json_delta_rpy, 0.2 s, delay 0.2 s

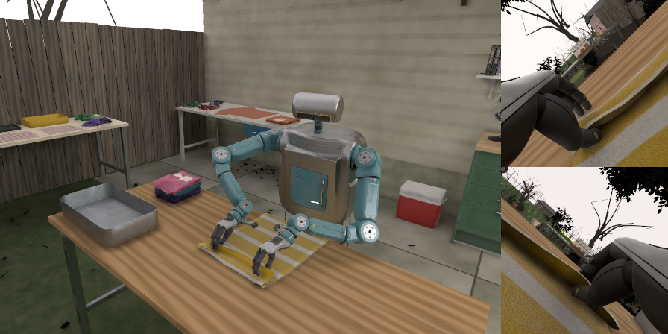R 625 -122 823, 65 7 -75, 75 8 66, 0, tips 15 38 124, 20 54 124, 4 51 126. L 630 109 828, 44 -4 -90, -89 9 -44, 34, tips 15 -22 124, 21 -71 125, 4 -71 125. Base. Camera 1403 690 1576, -72 -60 -34, -64 76 2

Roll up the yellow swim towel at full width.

{"left": {"position": {"x": -0.5, "y": -0.7, "z": -0.4}, "rotation": {"roll": -0.4, "pitch": 0.4, "yaw": 0.0}, "grip": 0.39}}
